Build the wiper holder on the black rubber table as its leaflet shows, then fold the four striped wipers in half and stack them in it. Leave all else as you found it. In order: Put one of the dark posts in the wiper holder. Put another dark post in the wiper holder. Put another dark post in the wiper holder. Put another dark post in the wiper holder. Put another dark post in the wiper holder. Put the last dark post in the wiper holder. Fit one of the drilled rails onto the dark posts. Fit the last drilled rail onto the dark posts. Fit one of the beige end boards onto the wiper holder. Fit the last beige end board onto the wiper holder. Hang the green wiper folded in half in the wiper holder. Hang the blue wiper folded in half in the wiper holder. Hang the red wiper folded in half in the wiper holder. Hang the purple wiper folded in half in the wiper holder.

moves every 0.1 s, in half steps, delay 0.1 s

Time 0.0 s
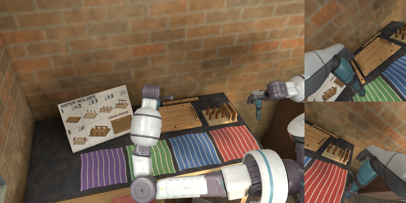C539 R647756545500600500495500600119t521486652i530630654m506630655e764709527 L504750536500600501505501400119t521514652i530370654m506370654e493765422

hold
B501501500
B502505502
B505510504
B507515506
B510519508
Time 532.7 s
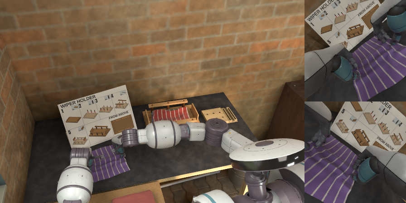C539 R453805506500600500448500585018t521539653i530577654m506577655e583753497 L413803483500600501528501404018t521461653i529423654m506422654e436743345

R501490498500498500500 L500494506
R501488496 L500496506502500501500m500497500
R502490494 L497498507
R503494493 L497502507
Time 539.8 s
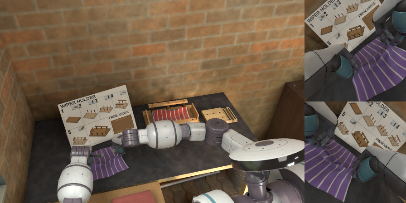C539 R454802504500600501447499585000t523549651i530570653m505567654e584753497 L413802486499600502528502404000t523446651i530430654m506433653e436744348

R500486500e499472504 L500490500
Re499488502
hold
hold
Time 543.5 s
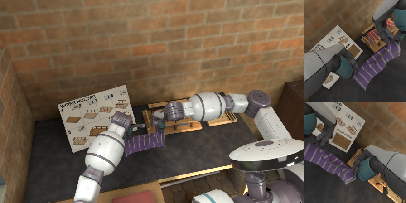C539 R514770519500600500461500592000t523549651i530570653m505567654e640724519 L470770507500600500511500401000t523446651i531430654m506433653e435741377

R559500518 L559498520
R561500521498502499500e561502504 L561500521500502500500
R561500519e561498502 L559500520
R559498518e562496500 L559500520500502500500
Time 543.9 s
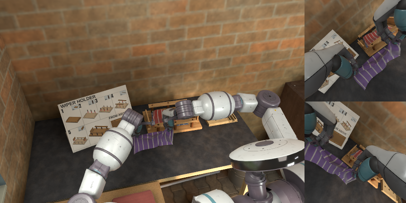C539 R525770522500600500462500592000t523549651i530570653m505567654e649726520 L480770511500600500511500401000t523446651i531430654m506433653e436742383

R558500515500502500500e560506499 L559498520
R559500518e554522499 L559498520500502500500
R561502519 L561500521
R560500522499502497500 L558502522500502500500
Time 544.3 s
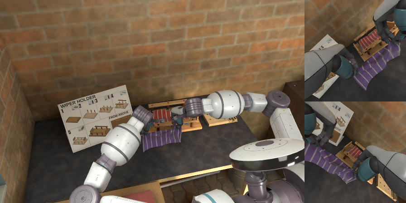C539 R537769526500600500463500593000t523549651i530570653m505567654e662727520 L492769515500600500509500400000t523446651i531430654m506433653e438742392

R557498524 L557498524e514496548
R555500525 L556498527e514494548
R554500527500500500500 L555500529
R555500531 L555502531
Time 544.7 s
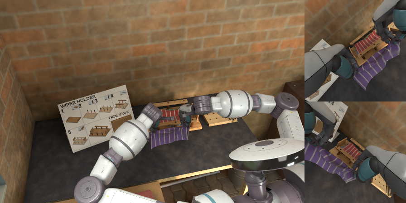C539 R549769530501600499464501593000t523549651i530570653m505567654e673729519 L504769519500600500509500400000t523446651i531430654m506433653e441742402

R554500533e558504488 L552500532
R548500531e552500487 L546500530
R542498524e543500488 L541498526
R532498518e533504491 L532498518
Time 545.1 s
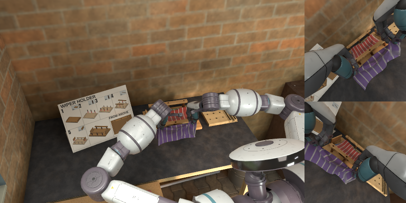C539 R559770537500600499464501593000t523549651i530570653m505567654e685730517 L515770526500600499509499400000t523446651i531430654m506433653e445742413

R523500513e522500493 L523502513
R510500508 L511502506
hold
hold
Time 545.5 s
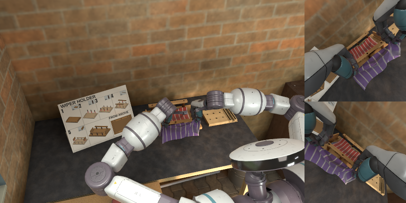C539 R564769540500600499464501593000t523549651i530570653m505567654e690730515 L520769529500600500509499400000t523446651i531430654m506433653e448742419

hold
hold
hold
hold
